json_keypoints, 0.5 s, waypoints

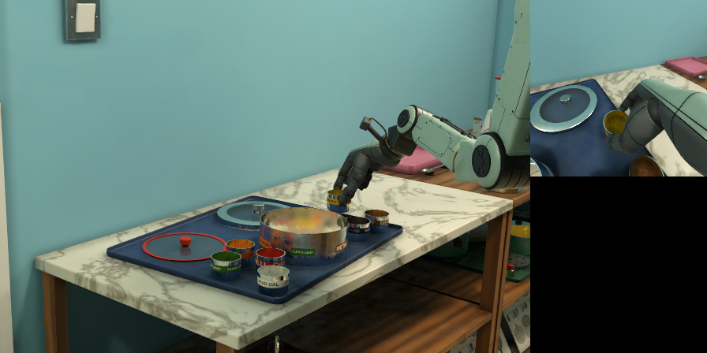R 653 -189 76, 31 40 -87, 79 -61 0, 31, tips 19 21 149, 19 90 150, 8 53 81, -13 49 73. Base. Camera -486 1218 566, 68 -69 -24, -71 -71 3
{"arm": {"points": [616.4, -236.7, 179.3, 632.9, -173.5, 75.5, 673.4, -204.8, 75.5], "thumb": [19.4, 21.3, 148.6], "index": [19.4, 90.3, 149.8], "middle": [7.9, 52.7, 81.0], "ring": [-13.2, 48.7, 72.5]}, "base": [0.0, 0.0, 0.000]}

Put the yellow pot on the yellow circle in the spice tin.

{"arm": {"points": [589.3, -150.6, 233.3, 604.7, -90.3, 129.1, 635.9, -109.5, 129.1], "thumb": [20.4, 33.1, 146.5], "index": [20.3, 77.7, 148.0], "middle": [7.9, 53.8, 75.5], "ring": [-13.2, 50.5, 67.5]}, "base": [-0.1, 0.0, 0.001]}
